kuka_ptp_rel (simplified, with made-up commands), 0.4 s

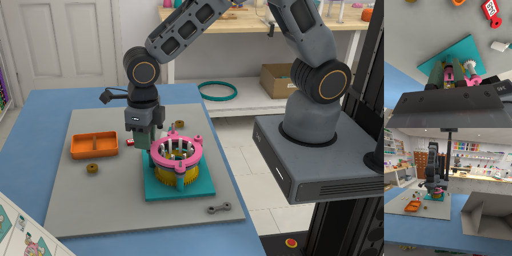R joints -8 28 103 0 49 31, 510 60 94, 0 0 -100, -39 -92 0, 21. Torso joints 510. Base. Camera 529 799 573, -15 -84 -52, -99 16 3

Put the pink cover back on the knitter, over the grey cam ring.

PTP_REL {A1 -0.01, A2 0.87, A3 0.23, A4 0.00, A5 -1.10, A6 0.01}
GRIP(0.2)
